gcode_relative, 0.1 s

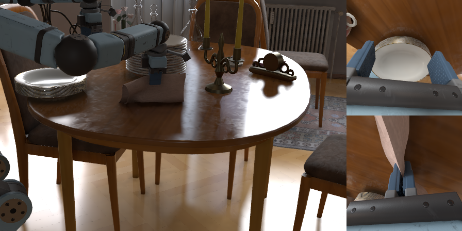R 668 -359 875, 7 21 -98, -29 -93 -22, 2. L 590 -8 958, 0 0 -100, 0 -100 0, 94. Camera -72 -1656 1315, 50 79 -35, 85 -53 2

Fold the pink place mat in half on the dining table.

T1 G91 G1 X-3.7 Y-12.6 Z-7.2 A3.5 B-1.2 C0.0 S2.5
T2 G91 G1 X0.0 Y-0.1 Z0.0
